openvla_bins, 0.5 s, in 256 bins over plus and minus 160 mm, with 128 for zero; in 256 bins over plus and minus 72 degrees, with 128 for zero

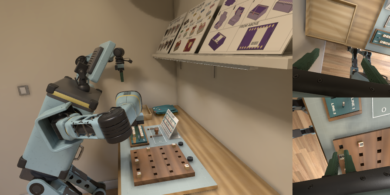R -63 205 977, 7 97 24, 99 -10 13, 16. L -191 -144 1481, 8 97 24, 16 23 -96, 110. Base. Camera 554, -8 -97 -24

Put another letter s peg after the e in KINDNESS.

120 106 216 128 127 128 0 128 128 128 128 128 128 255 128 128 128
